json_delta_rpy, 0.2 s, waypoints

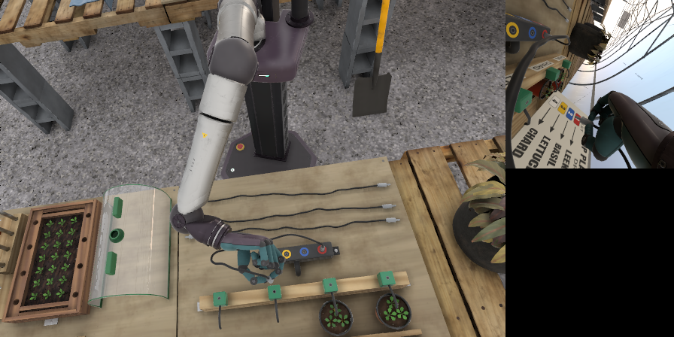R 735 248 228, 76 60 -25, -60 79 12, 0, tips 18 35 106, 19 56 108, 6 45 63, -11 43 55, -22 42 51. Base. Camera 845 322 958, -44 -22 -87, -26 96 -11

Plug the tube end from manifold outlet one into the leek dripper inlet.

{"arm": {"position": {"x": 5.8, "y": 8.5, "z": -59.6}, "rotation": {"roll": -3.1, "pitch": -5.1, "yaw": 5.2}, "thumb": {"thumb_x": 1.9, "thumb_y": 17.0, "thumb_z": -10.0}, "index": {"index_x": 4.1, "index_y": -17.0, "index_z": -13.0}, "middle": {"middle_x": 0.0, "middle_y": 0.0, "middle_z": 0.1}, "ring": {"ring_x": -0.2, "ring_y": 0.3, "ring_z": -0.4}, "little": {"little_x": 0.9, "little_y": -0.1, "little_z": 0.3}}, "base": {"forward": -0.1, "left": 0.2, "turn_left": 0.0}}
